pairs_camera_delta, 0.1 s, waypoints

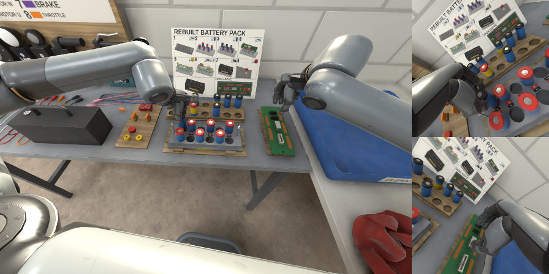R 250 -107 509, 1 62 78, 6 -78 62, 37, tips 17 20 123, 26 73 125, 6 74 125, -13 40 67. L -92 -79 554, 0 63 78, -7 78 -63, 24, tips 17 -27 123, 26 -69 124, 6 -68 124, -13 -42 57. Base. Head 9 52. Camera 496, 0 -62 -78

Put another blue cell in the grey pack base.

R: position x=+0 y=+1 z=+0 rotation rx=+0.0 ry=+0.2 rz=+0.2 grip=-1 thumb thumb_x=+0 thumb_y=+1 thumb_z=+0 index index_x=+0 index_y=+0 index_z=+0 middle middle_x=+0 middle_y=-1 middle_z=+0 ring ring_x=+0 ring_y=+0 ring_z=+0 | L: position x=+0 y=+11 z=+15 rotation rx=+0.3 ry=+0.0 rz=+0.0 grip=-14 thumb thumb_x=+2 thumb_y=-14 thumb_z=-4 index index_x=-1 index_y=+8 index_z=-2 middle middle_x=+0 middle_y=+7 middle_z=-2 ring ring_x=+0 ring_y=+1 ring_z=+1 | base forward=+0 left=+0 turn_left=+0.0 | head pan=-0.6 tilt=-0.1
